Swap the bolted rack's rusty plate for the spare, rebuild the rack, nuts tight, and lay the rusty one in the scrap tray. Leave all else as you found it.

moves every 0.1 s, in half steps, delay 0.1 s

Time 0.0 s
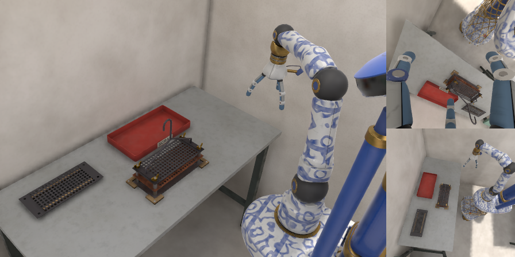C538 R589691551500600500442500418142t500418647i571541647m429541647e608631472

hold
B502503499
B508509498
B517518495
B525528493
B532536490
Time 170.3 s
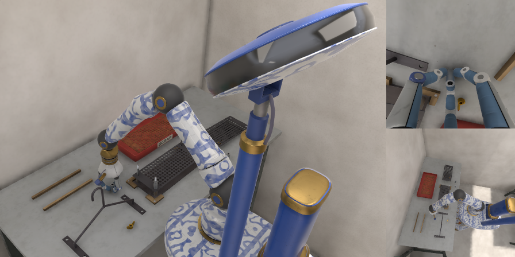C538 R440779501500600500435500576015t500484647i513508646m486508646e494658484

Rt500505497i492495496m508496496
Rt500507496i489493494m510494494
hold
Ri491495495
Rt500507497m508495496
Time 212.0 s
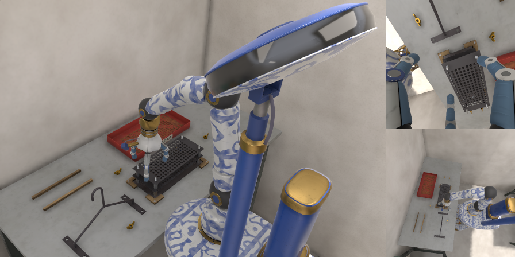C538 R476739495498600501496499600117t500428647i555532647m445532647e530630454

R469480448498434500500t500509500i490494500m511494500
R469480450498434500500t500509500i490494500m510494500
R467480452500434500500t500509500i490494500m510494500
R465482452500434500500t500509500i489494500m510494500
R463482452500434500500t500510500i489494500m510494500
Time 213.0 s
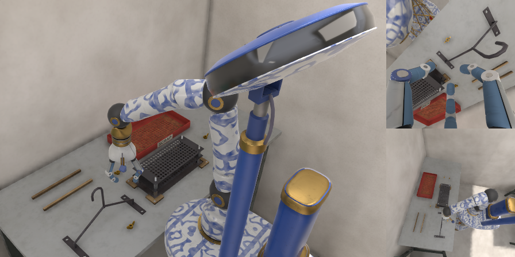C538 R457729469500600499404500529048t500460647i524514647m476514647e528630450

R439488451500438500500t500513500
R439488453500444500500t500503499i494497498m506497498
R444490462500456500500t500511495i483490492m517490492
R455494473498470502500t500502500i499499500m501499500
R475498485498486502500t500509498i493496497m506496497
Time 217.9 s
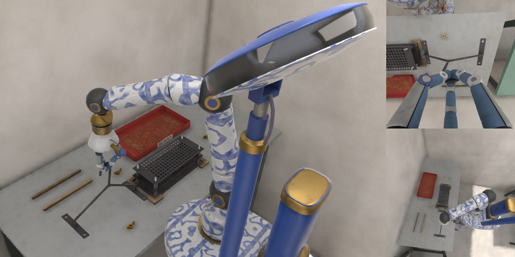C538 R447710463500600499404499470000t500494647i506503647m495503647e525631451

R549440564
R555450572
R558462579
R561472583
R563482585
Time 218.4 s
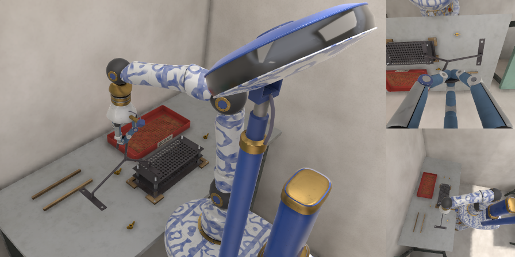C538 R459695480499600499405499470000t500494647i506503647m495503647e534629448

R565488586
R565492586
R567496588
R565502588502500498500
R565506586
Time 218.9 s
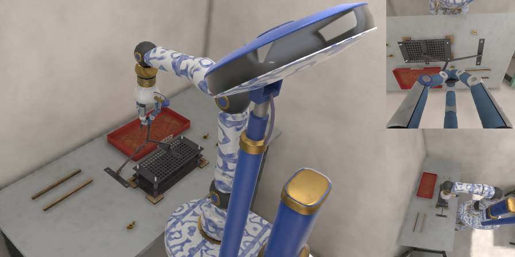C538 R476693503499600499405499470000t500494647i506503647m495503647e536629449

R560512577
R553518570
R544520561
R537520550
R530518537
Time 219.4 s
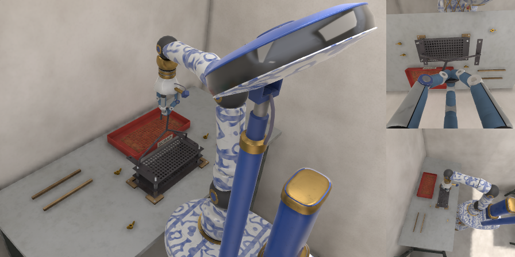C538 R491697523500600499405499470000t500494647i506503647m495504647e535630456

R521518526
R512514515
R505510507
R502506502
hold
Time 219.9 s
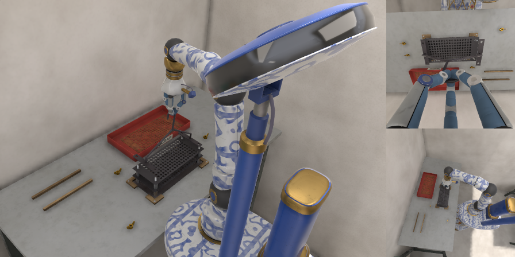C538 R496702530500600499405500470000t500494647i506503647m495504647e534630459

hold
R500496500
hold
hold
hold
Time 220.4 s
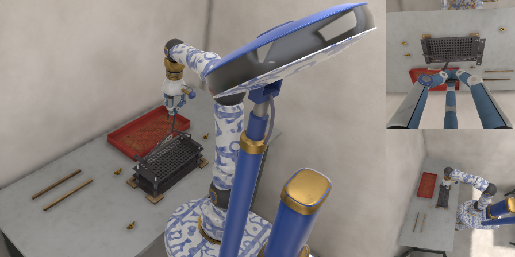C538 R496702530500600500405500470000t500494647i506503647m495503647e534630459

hold
hold
R502498500
R502498500500498500500
R502500500
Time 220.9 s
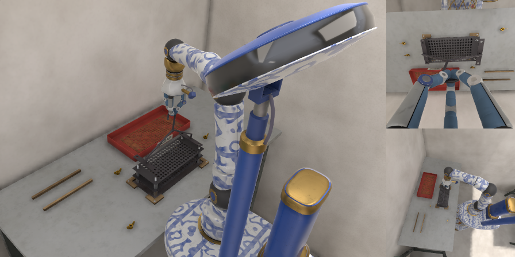C538 R496702530500600500405500470000t500494647i506503647m495503647e534630459

R502502500
R502504500
R502504502
R502504500
R500504500
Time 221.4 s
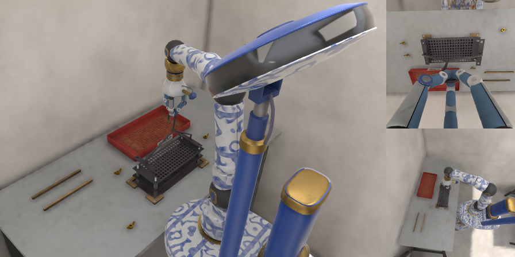C538 R497703530500600499405500469000t500494647i506503647m495503647e534631459

R500504500
R500506500
R500506500
R500504500
R500502500
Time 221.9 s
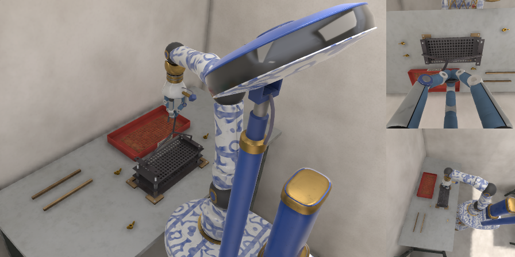C538 R497705530500600499405500469000t500494647i506503647m495503647e534631460

hold
hold
hold
R500502500
R500508498
R500510498
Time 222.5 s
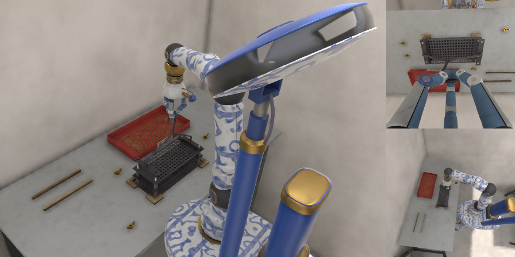C538 R497706530500600499405500469000t500494647i506503647m495503647e534631460

R500508500
hold
R500500500
R498500496
R497502494
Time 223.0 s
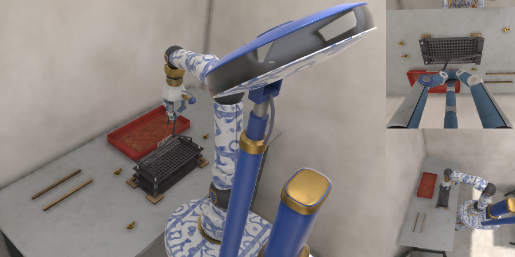C538 R497708530500600499405500469000t500494647i506503647m495504647e534631460

R495502493
R496502496
R498500498
hold
hold
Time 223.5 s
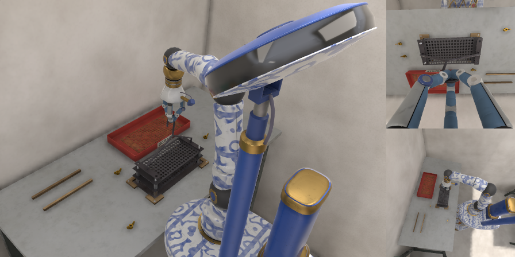C538 R496709529500600500405500469000t500494647i506503647m495504647e534631460

hold
hold
R498498500
hold
R496500500
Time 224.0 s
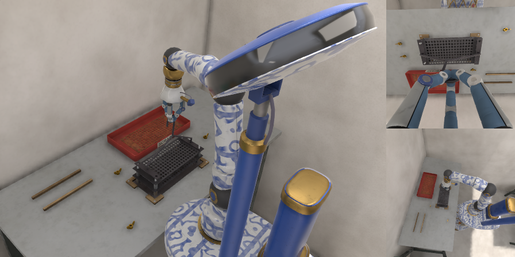C538 R495709529500600499405500469000t500494647i506503647m495504647e534631460

R498500498
R498500496
R496500496
R494502495
R493504493
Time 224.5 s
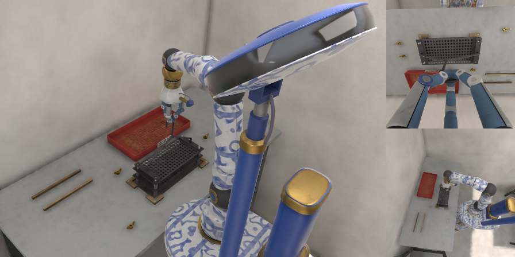C538 R495710528500600500405500469000t500494647i506503647m495503647e534631460

R493506489
R493508489
R493508491
R495508493
hold
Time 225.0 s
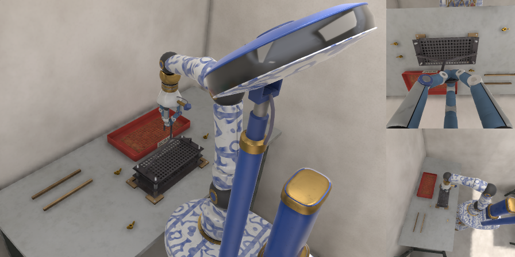C538 R493712526500600500405500469000t500494647i506503647m495504647e534631459

R500502498
R500502500
hold
R500502500
R500500500
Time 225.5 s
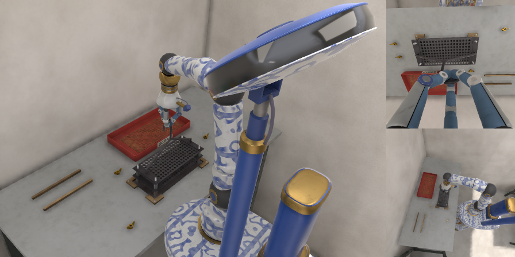C538 R492713526500600500405500469000t500494647i506503647m495504647e533631459

R500500500i485491490m515491490
Rt500505496i491495493m508495493
Rt500493499i504503498m495502498
Rt500485499i513508499m487507499
Rt500485500i513508500m487508500
Rt500490501m490506501
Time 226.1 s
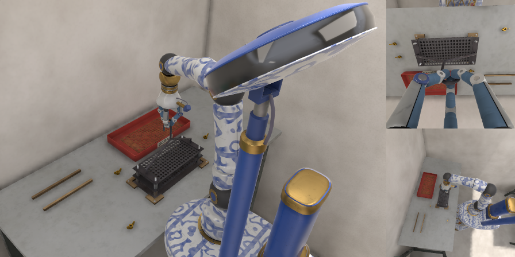C538 R492713526500600500405500469008t500487646i510506645m490505645e533631459

hold
hold
R500496500
R500482500
R500462500t500498499i503501500m497501500
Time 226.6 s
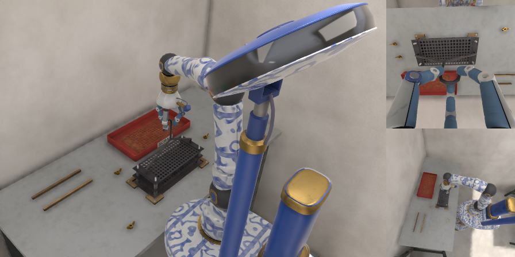C538 R492713526500600500405500469029t500477647i520511646m481511646e533631459

R500440500500498500500m497502500
R502430500500500500500t500498500i502501500
R511448509500506500500m499501500
R524480523500514500500
R538518538500524500500
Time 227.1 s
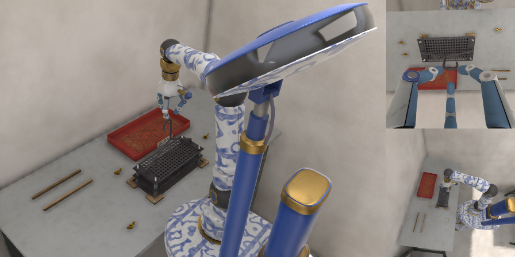C538 R493700526500600500404500470035t500474646i522512646m478513646e535630457

R551548546500536500500
R557564550500546500500
R558570555500552500500
R557574552500558500500
R557574552502562500500
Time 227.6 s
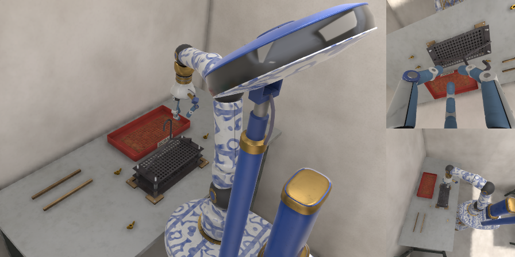C538 R506711538499600499400499505035t500474647i522513646m478513646e534632465

R557574550502566498500
R555574550502568498500e500522554
R555576550502570500500e500526558
R557576550502570500500e496530560
R555576550500570500500e493534562
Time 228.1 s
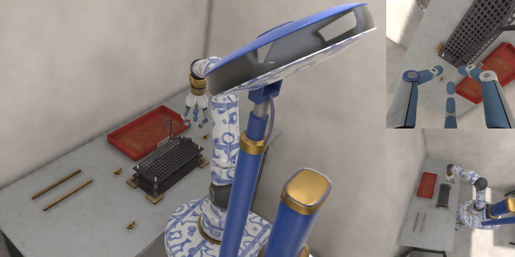C538 R521732552499600499421500561035t500474647i522513646m478513646e533637479

R555576550500570498500e495538564
R555576552502568498500
R555574552502564500500
R553576550502560500500
R555576550502556500500
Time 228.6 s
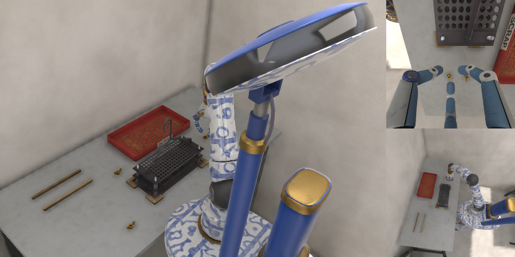C538 R535752566499600499472501596035t500474647i522513646m478513646e532649496

R553574548502550498500
R551570548502544498500
R540558539502530500500
R529542527502518500500
R515520514502510500500
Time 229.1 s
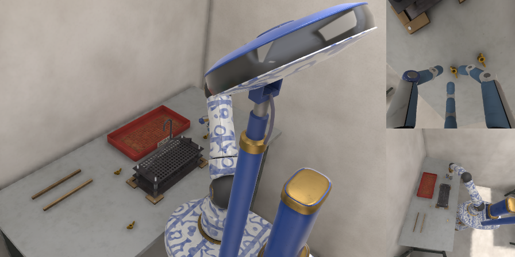C538 R549771578500600499515501599035t500474647i522513646m478513646e534665512

R504506504
hold
hold
hold
R500500500
hold
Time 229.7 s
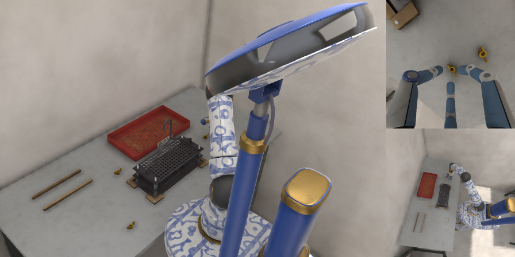C538 R550773580499600500519500598035t500474647i522513646m478513646e535667513

hold
R500512504500498500500t500501500i499500500m501499500
R501524506500496500500t500504498i495497498m505497498
R501534506t500502500i499499500m501499500
R500534502t500504501i497498501m503498501
R500524500t500503501i498499501
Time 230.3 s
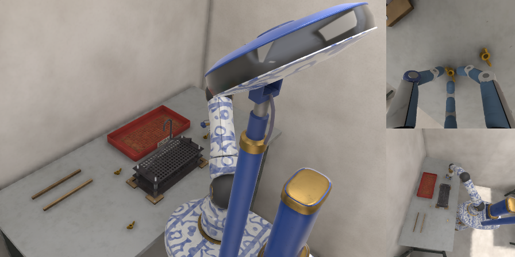C538 R551779581499600500517500599030t500477646i520511646m480512646e536670515

R500508500t500504500i496498500m504498500
Rt500503498i496498498m504498498
Rt500506498i493496497m508496497
hold
hold
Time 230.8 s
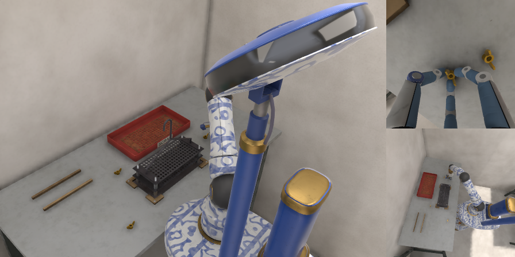C538 R550781581500600500517500599016t500484645i514508645m486508645e536672516

Rt500502499i496498499m503498499
Rt500502499
hold
Rm503499499
R500496500t500502500
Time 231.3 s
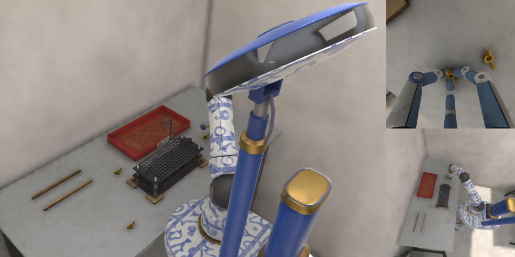C538 R550781581499600500517500599013t500485645i513507645m487506645e536672516

R500480498i496498498
R501458490t500503499
R500440466500502500500i495497498m504499499
R494432441500504500500
R482434422500506500500
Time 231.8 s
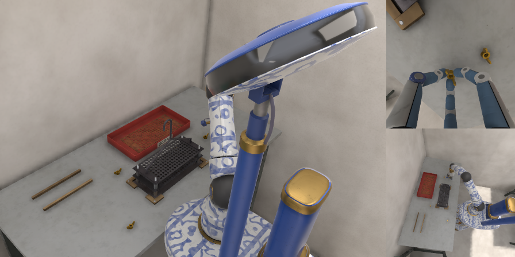C538 R550772577499600500518500598013t500486645i513507645m488506645e535665512

R469442414500506500500m504499498
R455448415498508500500
R442450421498508500500
R429454434498506500500
R421458445498506500500
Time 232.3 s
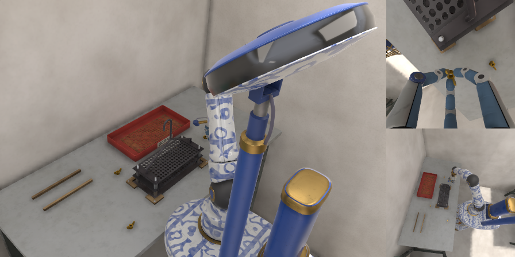C538 R540757556500600501524499597013t500486645i513507645m488506645e530646493

R427468464
R444478480498504500500
R471490491
R490496497
hold
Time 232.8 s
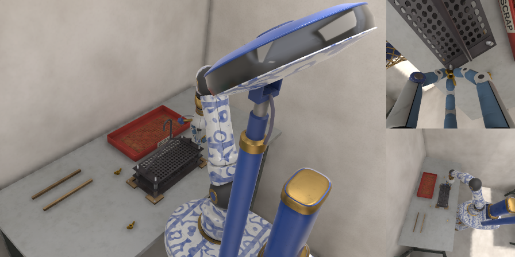C538 R526751548500600500527500596013t500486645i513507645m488506645e525640483

hold
hold
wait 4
R500510500
R500520500
R500520500
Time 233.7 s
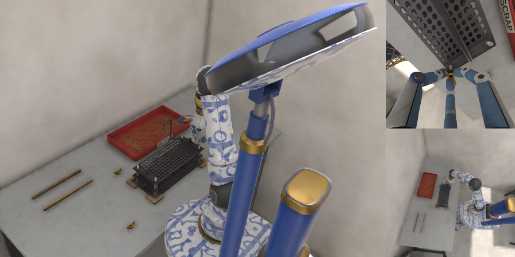C538 R526752548500600500527500596013t500486645i513507645m488506645e525641483

R500516500
R500512500
R500510500
R500510500
R498512500500504502500
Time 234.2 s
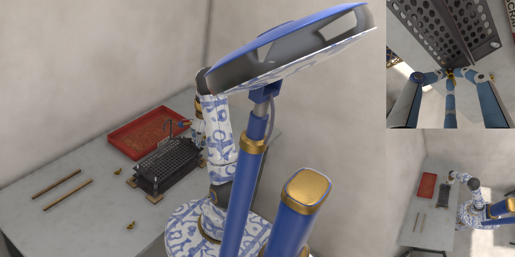C538 R526756549500600500527500596013t500486645i513507645m488506645e525642485

R498510500500524500500
R500504500500546500500
R498500500500556500500
R498502500500556500500
R500502500500536500500i496498499m503498499
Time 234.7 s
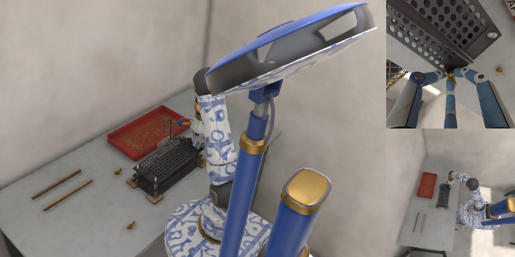C538 R526758548500600500552500585012t500486645i513507645m488507645e522643486

R500500500i495498498
hold
hold
Rt500501500i497499499m502499499
R500498502500498500500i499499500m501500500
Rt500499500i501500500m499500500
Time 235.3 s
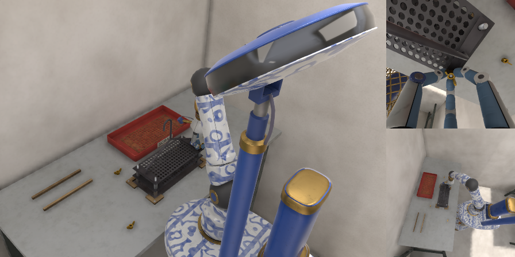C538 R526758548499600500565500576013t500486645i513507646m488507645e521644486

R498498502500500500500i501501500m499501500
Rt500498500i502501500m498501500
R500498502t500497500i502502500m498502500
R502498504t500493500i505503500m495504500
R505498507t500486501i510506501m489507501
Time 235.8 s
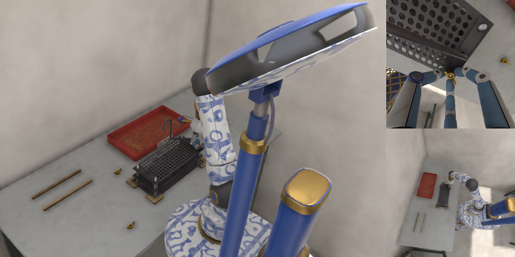C538 R526757549499600500565501576019t500482646i516509646m485508645e521644486

R505498507t500483501i511506501m488508501
R505500511
R501502526493500507500t500497500i504503500
R497504542484500514500t500502500m498501500
R511508547480500518500i501501500
